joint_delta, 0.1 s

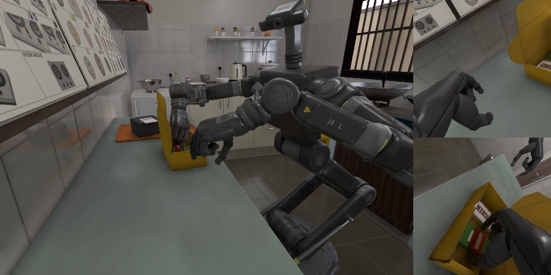R joints 85 35 -71 100 88 -63 -36, 519 -37 857, 25 1 -97, -2 100 1, 37, tips 15 10 124, 15 81 125, 6 44 65, -10 42 57, -22 41 52. L joints 51 70 -22 114 81 -63 19, 516 301 944, 16 -27 -95, -93 28 -24, 28, tips 14 -17 124, 15 -77 125, 7 -44 74, -10 -41 66, -21 -39 60. Torso joints 183. Base. Camera 669 782 1169, -29 -90 -33, -95 31 -1

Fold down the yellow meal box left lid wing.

R500500500500500500500502t500499500i500502500m500500506r500499505l501499504 L500500500500500500500501t500500500i500500500m500500499l501500499 B500500500
